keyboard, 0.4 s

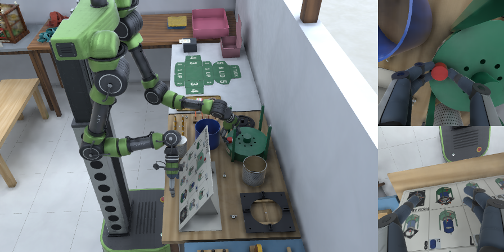R -111 1188 978, 0 100 0, 6 0 100, 87, tips 0 -53 146, 12 52 147, -12 52 147. L 180 1244 1335, 0 100 0, 97 0 24, 23, tips 0 20 145, 12 -21 147, -12 -20 146. Base. Camera 1327, -2 65 76, 100 4 0

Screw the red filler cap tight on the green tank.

L> q3 x1 thumb 0 11 3 index 0 -10 3 middle 0 -8 3
